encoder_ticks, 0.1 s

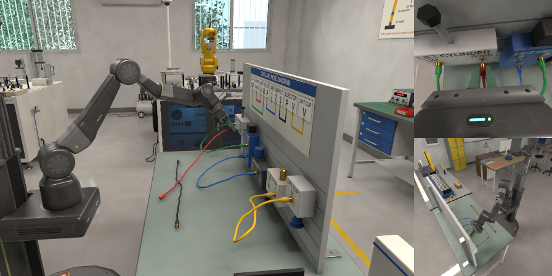R joints -29 50 55 -28 42 44, 794 260 183, 64 0 -76, 0 -100 0, 12. Torso joints 394. Base. Camera 542 -1083 570, 9 95 -31, 100 -9 0
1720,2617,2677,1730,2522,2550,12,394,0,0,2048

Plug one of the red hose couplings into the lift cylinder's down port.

1722,2625,2666,1726,2518,2550,0,394,0,0,2048
